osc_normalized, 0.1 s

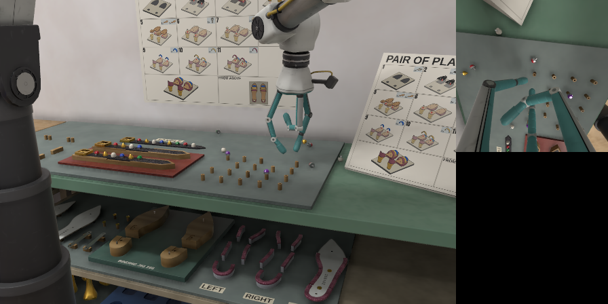R 514 -336 52, 9 6 -99, -91 41 -6, 40, tips 0 -17 200, -38 -22 123, -15 9 200. Base. Camera -457 -575 361, 88 37 -30, 38 -93 -3

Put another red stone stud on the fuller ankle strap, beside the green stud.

[0.008, -0.046, -0.011, -0.019, 0.021, 0.002, 0.55, 0.000, 0.000, 0.000, 0.000, 0.000, 0.000, 0.000, 0.000, 0.000, 0.000, 0.000, 0.000]
